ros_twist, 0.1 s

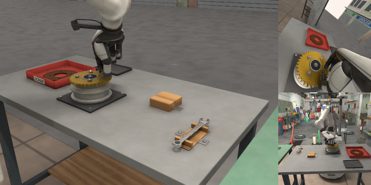R 601 -20 83, 1 -1 -100, 47 88 0, 7, tips 24 46 155, 25 88 156, 9 61 105, -14 57 94, -30 55 84. Base. Camera 18 -751 409, 66 64 -39, 69 -73 -1

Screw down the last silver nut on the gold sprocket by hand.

twist: {linear: {x: 0.001, y: 0.007, z: -0.003}, angular: {x: 0.00, y: 0.00, z: 1.72}}
gripper: {position: 0.007}
thumb: {thumb_x: 0.000, thumb_y: 0.000, thumb_z: 0.000}
index: {index_x: 0.000, index_y: 0.000, index_z: 0.000}
middle: {middle_x: 0.000, middle_y: 0.000, middle_z: 0.000}
ring: {ring_x: 0.000, ring_y: 0.000, ring_z: 0.000}
little: {little_x: 0.000, little_y: 0.000, little_z: 0.000}
cmd_vel: {linear: {x: 0.000, y: 0.000}, angular: {z: 0.00}}
